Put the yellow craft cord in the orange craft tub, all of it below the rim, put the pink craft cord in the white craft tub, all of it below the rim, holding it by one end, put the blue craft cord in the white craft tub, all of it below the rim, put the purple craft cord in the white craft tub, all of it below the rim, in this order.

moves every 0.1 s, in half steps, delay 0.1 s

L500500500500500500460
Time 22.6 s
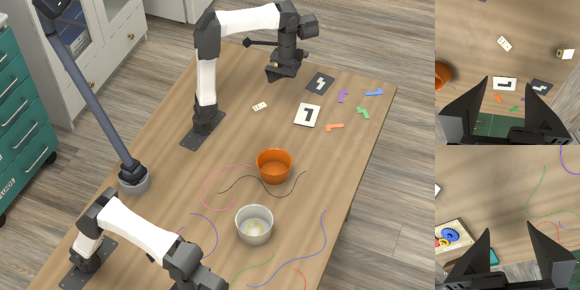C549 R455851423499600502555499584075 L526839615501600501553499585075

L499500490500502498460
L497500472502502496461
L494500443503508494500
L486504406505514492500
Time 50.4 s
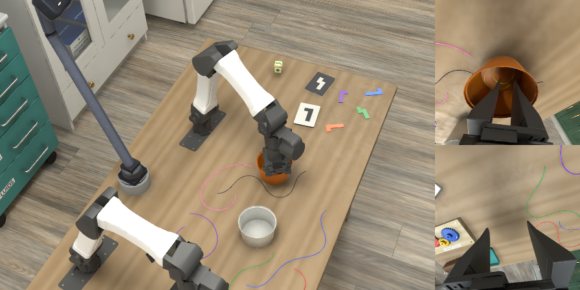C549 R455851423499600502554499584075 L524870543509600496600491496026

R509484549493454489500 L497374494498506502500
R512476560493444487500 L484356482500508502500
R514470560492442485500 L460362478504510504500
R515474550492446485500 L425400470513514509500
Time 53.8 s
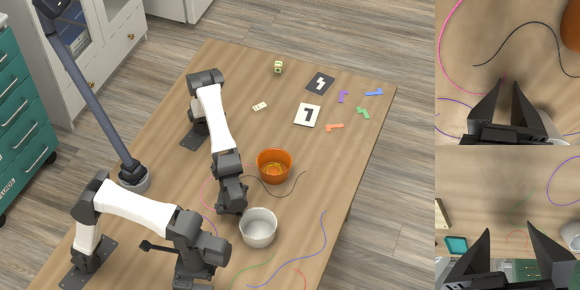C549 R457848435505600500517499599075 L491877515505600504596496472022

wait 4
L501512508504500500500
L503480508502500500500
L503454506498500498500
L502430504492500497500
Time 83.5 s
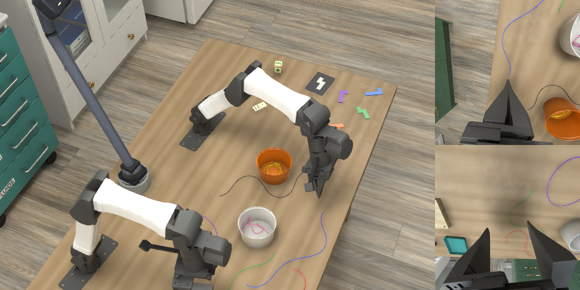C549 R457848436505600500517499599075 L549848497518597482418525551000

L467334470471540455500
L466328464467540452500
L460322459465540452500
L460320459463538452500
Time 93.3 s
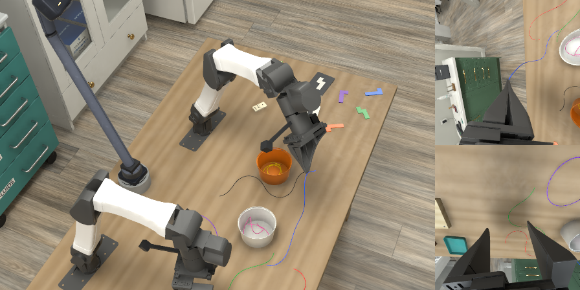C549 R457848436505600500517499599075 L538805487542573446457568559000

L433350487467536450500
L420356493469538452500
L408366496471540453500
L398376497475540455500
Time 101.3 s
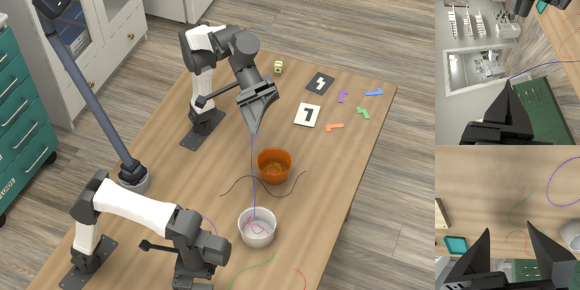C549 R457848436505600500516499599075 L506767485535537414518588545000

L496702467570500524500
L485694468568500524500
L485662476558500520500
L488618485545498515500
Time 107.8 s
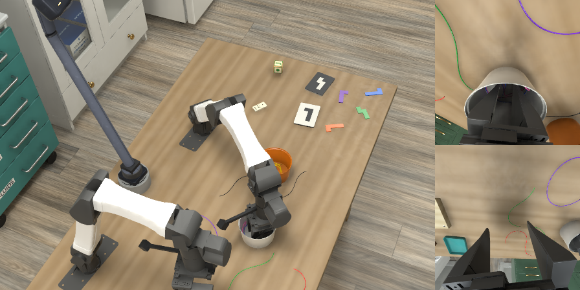C549 R457848436505600500516499599075 L500874484503600500481500598026

L492344501486510496500
L474340515486520500500
L448354534487528505500
L410396552497536510500
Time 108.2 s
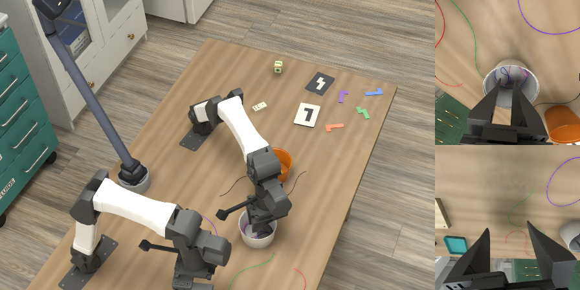C549 R457848436505600500516499599075 L501860483504600495483505598026

L377444561504542515500
L356490567510546515500
L347528570514548518500
L352546568508546515500
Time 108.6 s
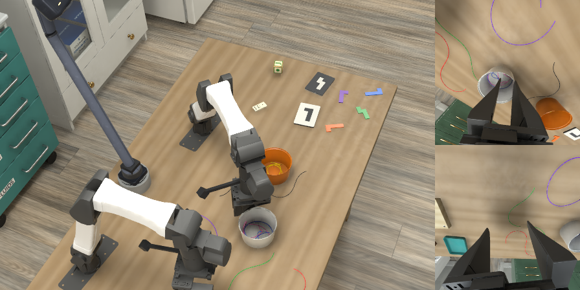C549 R457848436505600500516499599075 L487851491499600497500503600026

L362550561499542512500
L371552554489540511500
L383558543485538510500
L411568524485532510500
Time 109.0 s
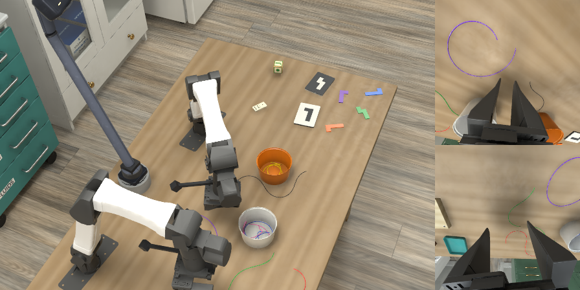C549 R457848436505600500516499599075 L467861504493599507519494598026

L443576506487524509500
L471562491489516507500
hold
hold
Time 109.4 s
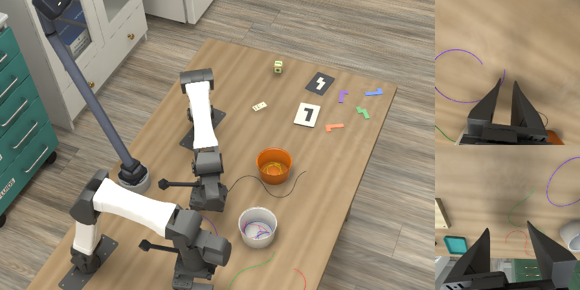C549 R457848436505600500516499599075 L458870507490599506529497596026

hold
L492526501498506504500
L489534507
L489544509499506506500
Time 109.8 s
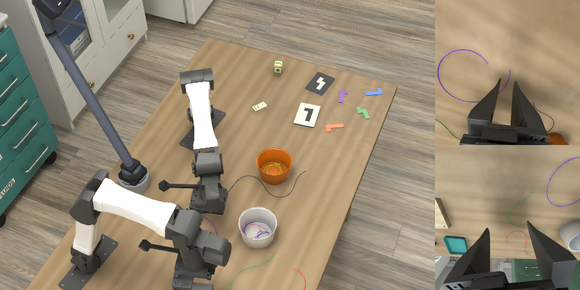C549 R457848436505600500516499599075 L458871505490600502530501595026

L489548505
L490546499497506506500
L492544495
L494544497
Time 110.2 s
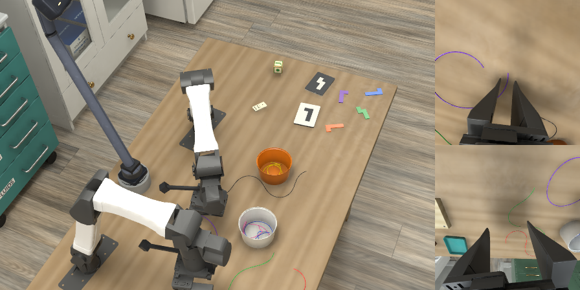C549 R457848436505600500516499599075 L458875506489599502531502595026

L496542500
L496540502
L496544504
hold
hold
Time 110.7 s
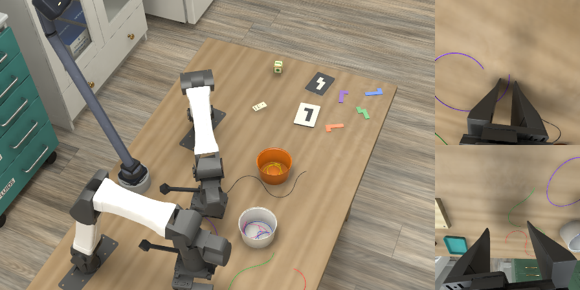C549 R457848436505600500516499599075 L458877506489599501532502595026

L498544504502504502474
hold
hold
hold
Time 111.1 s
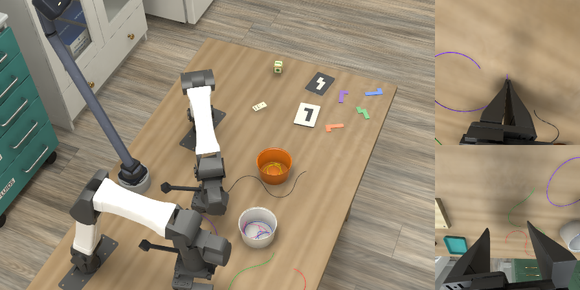C549 R457848436505600500516499599075 L458877507488599503532501595000

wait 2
L494514499500502500500
L494486503502502500500
L498464502498502496500
L500444498495502493500
L505422494489502491500
L507404491481502488500
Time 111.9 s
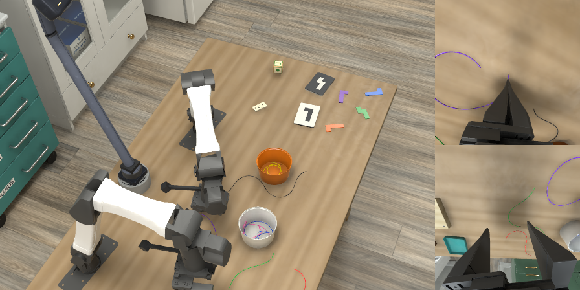C549 R457848436505600500516499599075 L458875507488599503532501595000

L510384485473504485500
L512370481468506484500
L512358481464508482500
L514348483460510481500
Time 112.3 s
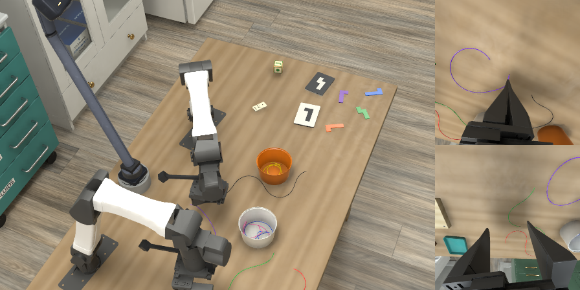C549 R457848436505600500516499599075 L460862505493600493533509594000

L517342488458510481500
L519336490454510481500
L523336490452510483500
L523338490451510485500
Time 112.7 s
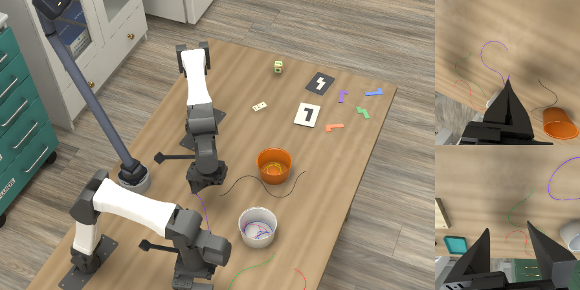C549 R457848436505600500516499599075 L462842502500596472536526590000

L519332490451510489500
L515326488451512491500
L522324486453510491500
L528328485453510491500
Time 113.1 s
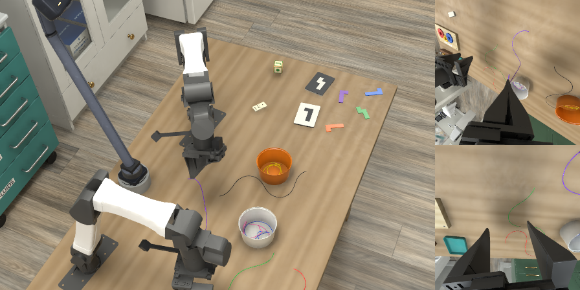C549 R457848436505600500516499599075 L464820498503587450541544580000

L538342482457508489500
L547360477461504488500
L560370470459502485500
L573380462460498483500
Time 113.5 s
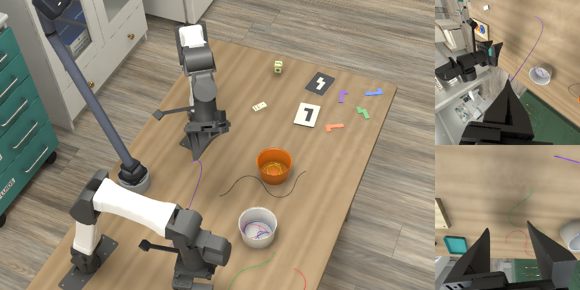C549 R457848436505600500516499599075 L470795494507571430545560566000

L589396460460494481500
L601400461460490479500
L605404461458488477500
L607408463458486477500
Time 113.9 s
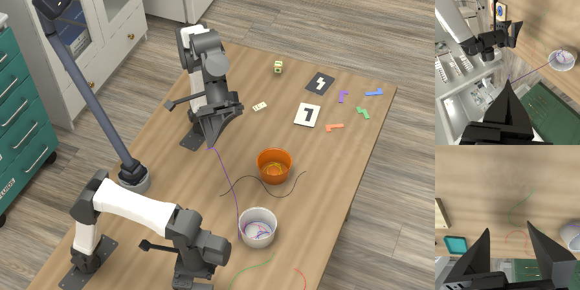C549 R457848436505600500516499599075 L482781491516557420546568558000

L598418465460488478500
L590432466464488478500
L580442467468490478500
L570450469472492481500
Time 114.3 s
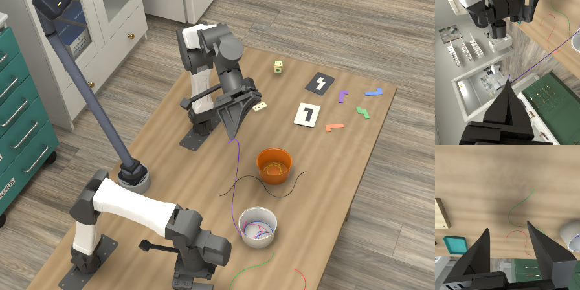C549 R457848436505600500516499599075 L495771488527542414547572551000

L557464472480494484500
L545478477485496488500
L532490479
hold
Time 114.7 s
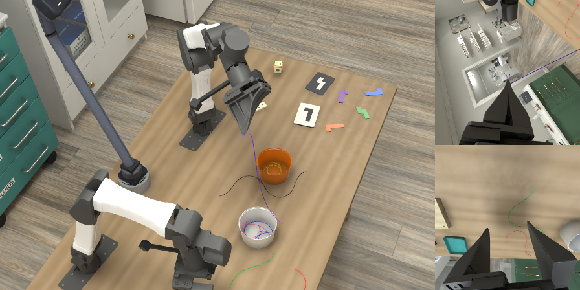C549 R457848436505600500516499599075 L502765486534531411550574545000

hold
hold
hold
hold
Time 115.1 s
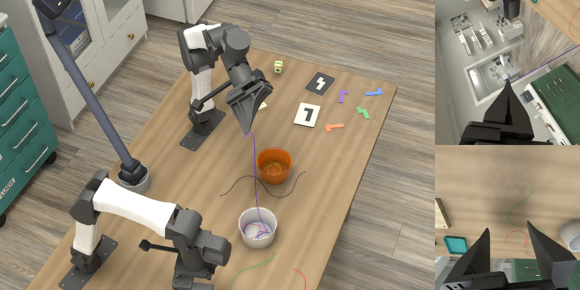C549 R457848436505600500516499599075 L503764485534530411551574544000

hold
hold
hold
hold
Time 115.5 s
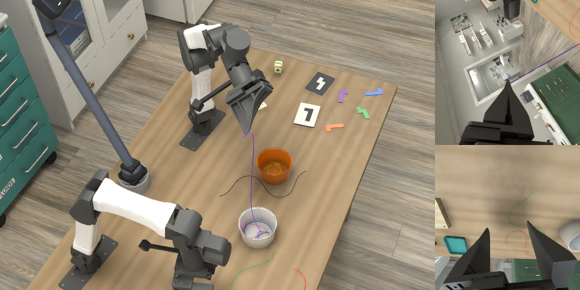C549 R457848436505600500516499599075 L503764485534530411551574544000

hold
hold
hold
hold
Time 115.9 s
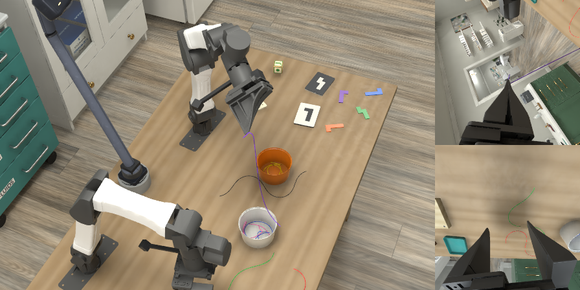C549 R457848436505600500516499599075 L503764485534530411551574544000

hold
hold
hold
hold
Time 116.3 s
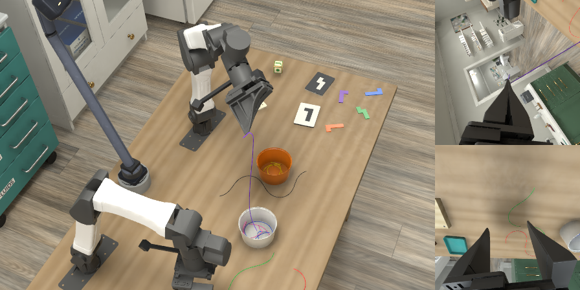C549 R457848436505600500516499599075 L503764485534530411551574544000

hold
hold
hold
hold
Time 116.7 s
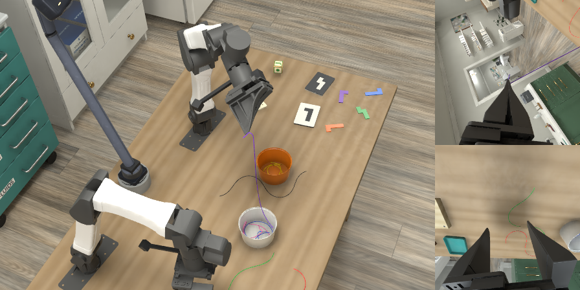C549 R457848436505600500516499599075 L503764485534530411551574544000

hold
hold
hold
hold
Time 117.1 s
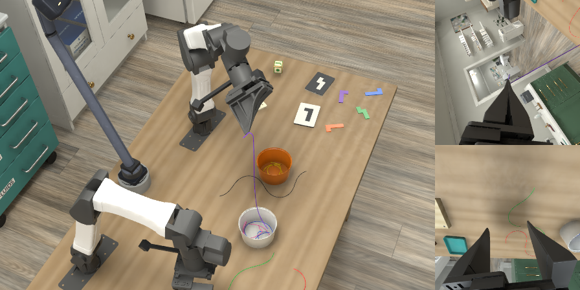C549 R457848436505600500516499599075 L503764485534530411551574544000

hold
hold
hold
hold
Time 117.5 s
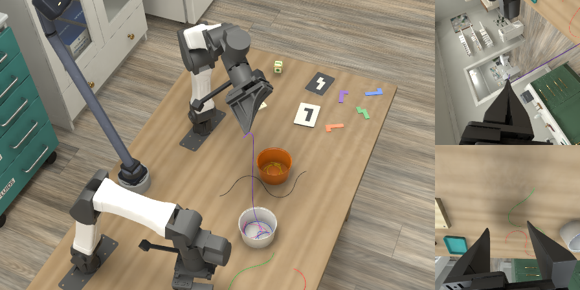C549 R457848436505600500516499599075 L503764485534530411551574544000

hold
hold
hold
hold
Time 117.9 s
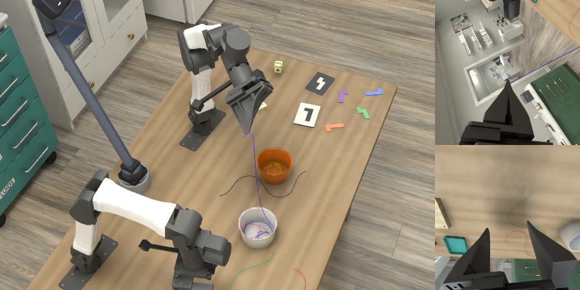C549 R457848436505600500516499599075 L503764485534530411551574544000

hold
hold
hold
hold
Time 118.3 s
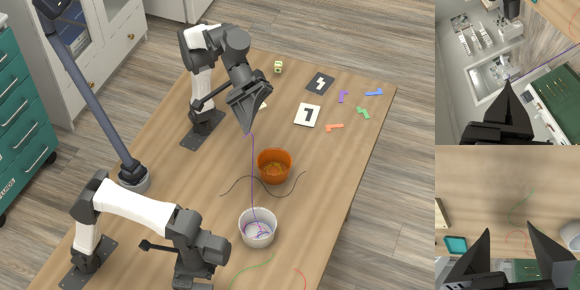C549 R457848436505600500516499599075 L503764485534530411551574544000

hold
hold
hold
hold
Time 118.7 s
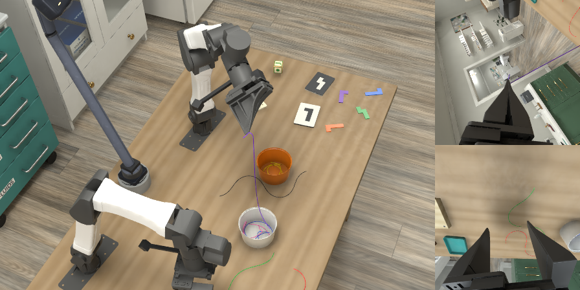C549 R457848436505600500516499599075 L503764485534530411551574544000

hold
L500502504
L488498517498500496500
L481500526
